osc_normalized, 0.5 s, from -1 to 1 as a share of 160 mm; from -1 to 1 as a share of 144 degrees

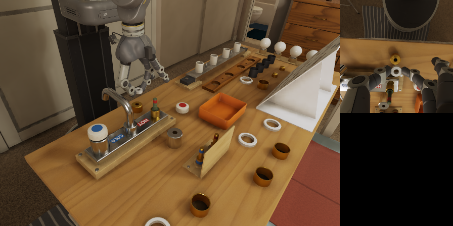R 461 -135 92, 0 4 -100, -4 100 4, 22, tips 0 -24 175, 30 95 177, 0 21 177, -30 107 171. Base. Camera 955 -540 468, -53 61 -60, 73 68 4

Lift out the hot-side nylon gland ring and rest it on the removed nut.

[0.003, -0.008, -0.081, 0.000, 0.000, 0.000, 0.90, 0.000, 0.000, 0.000, 0.000, 0.000, 0.000, 0.000, 0.000, 0.000, 0.000, 0.000, 0.000, 0.000, 0.000, 0.000]
